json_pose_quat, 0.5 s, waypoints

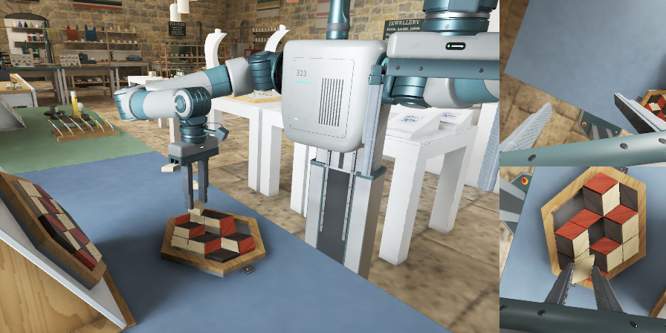R 448 -153 80, 0 0 -100, 100 6 0, 38. L 507 380 315, 0 0 -100, 40 -92 0, 128. Base. Camera 956 476 458, -71 -62 -33, -66 75 2
{"right": {"position": [0.448, -0.153, 0.080], "rotation": [0.002, 0.685, 0.729, -0.001], "gripper": 0.038}, "left": {"position": [0.507, 0.380, 0.315], "rotation": [0.000, -0.979, -0.205, 0.001], "gripper": 0.128}, "base": [0.000, 0.000, 0.000]}

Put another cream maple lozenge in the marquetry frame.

{"right": {"position": [0.463, -0.073, 0.063], "rotation": [0.000, 0.588, 0.809, -0.001], "gripper": 0.035}, "left": {"position": [0.507, 0.381, 0.315], "rotation": [-0.003, -0.979, -0.204, 0.001]}}
